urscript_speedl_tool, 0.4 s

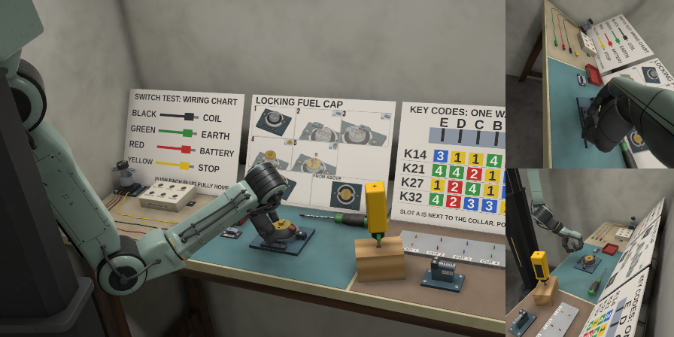R -104 888 1336, 16 98 10, -36 -4 93, 0, tips 22 44 129, 25 66 130, 8 52 85, -13 49 75. Camera 949, -7 46 88, 99 16 0

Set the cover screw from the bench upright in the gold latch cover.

speedl(in_tool([-0.041, 0.039, 0.001, -0.14, -0.59, -0.25]), a=5)
rq_move(254)
set_thumb([0.000, 0.000, 0.000])
set_index([0.000, 0.000, 0.000])
set_middle([0.000, 0.000, 0.000])
set_ring([0.000, 0.000, 0.000])
